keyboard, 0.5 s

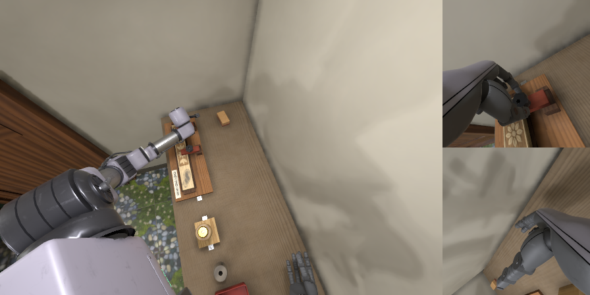R 260 650 -68, -5 8 100, 47 88 -5, 96, tips 15 -12 123, 26 105 124, 5 106 125, -16 106 122, -40 102 103. L -212 788 556, 0 100 1, 41 1 -91, 18, tips 20 -22 124, 22 -66 125, 5 -45 63, -12 -42 56, -28 -39 51. Base. Head 50 63. Camera 1651, 0 89 45, 100 0 0

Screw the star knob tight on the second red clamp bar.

L> w1 e12 x15 thumb -3 1 0 little 0 -1 0
